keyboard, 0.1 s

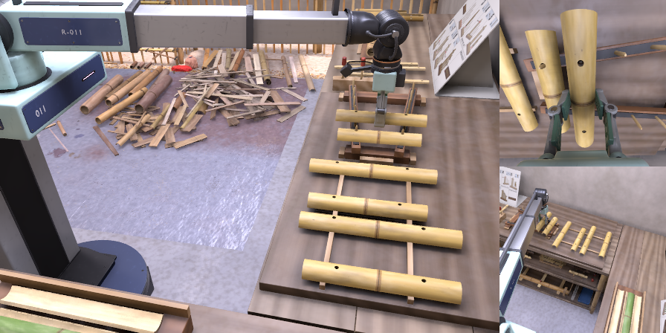R 297 572 1036, 0 100 0, 26 0 96, 41. Camera 670, -4 56 83, 100 6 0

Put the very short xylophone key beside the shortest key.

> f5 x10
